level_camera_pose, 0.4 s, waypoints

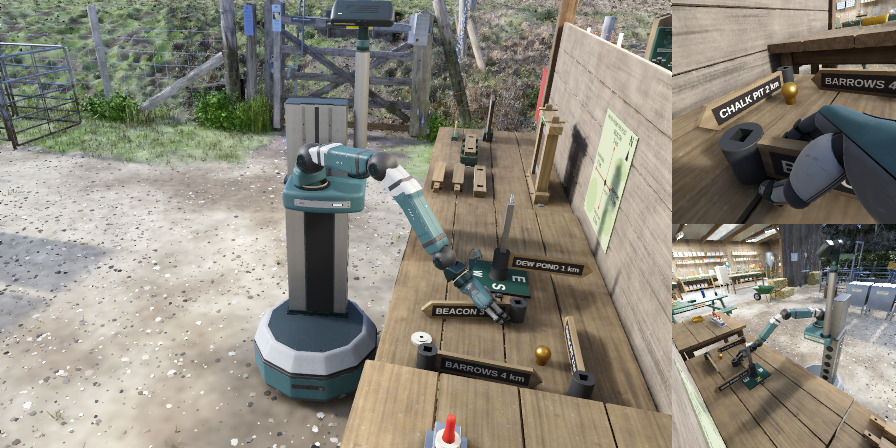R 514 910 1244, 76 65 1, 1 0 -100, 41, tips 15 19 124, 21 75 125, 4 75 125. Base. Camera 931, 0 44 90, 100 -1 0
R628728561576565501501500400041t500500500i500500500m500500500 B500500500

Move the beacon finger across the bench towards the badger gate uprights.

R628728561576565501501500400032t500504500i500496500m500495500
